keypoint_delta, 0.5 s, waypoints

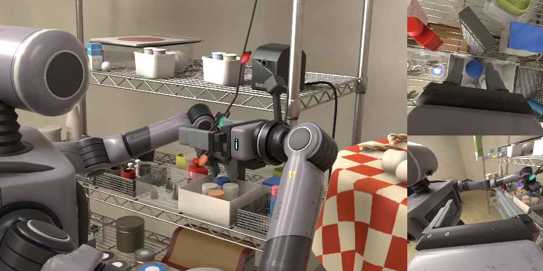R 12 238 935, -70 8 71, 71 3 70, 94. L 66 496 1486, 32 84 44, 80 1 -60, 49. Camera 581, 0 25 97, 100 -2 0

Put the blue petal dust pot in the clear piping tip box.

R500500500 L515508513475519480468519469
